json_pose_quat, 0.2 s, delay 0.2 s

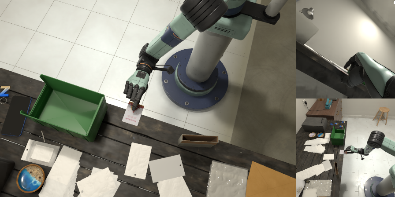R 240 573 4, -1 88 -47, -1 47 88, 13, tips 15 27 124, 15 67 125, 6 43 74, -10 40 66, -21 39 60. Camera 123 855 902, 8 -34 -94, -95 -32 3
{"arm": {"position": [0.240, 0.573, 0.004], "rotation": [0.003, 0.006, -0.856, -0.517], "gripper": 0.013, "thumb": [0.015, 0.027, 0.124], "index": [0.015, 0.067, 0.125], "middle": [0.006, 0.043, 0.074], "ring": [-0.010, 0.040, 0.066], "little": [-0.021, 0.039, 0.060]}}

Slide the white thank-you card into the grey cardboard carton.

{"arm": {"position": [0.240, 0.574, 0.019], "gripper": 0.010, "thumb": [0.015, 0.029, 0.124], "index": [0.015, 0.065, 0.125], "middle": [0.006, 0.044, 0.074]}}
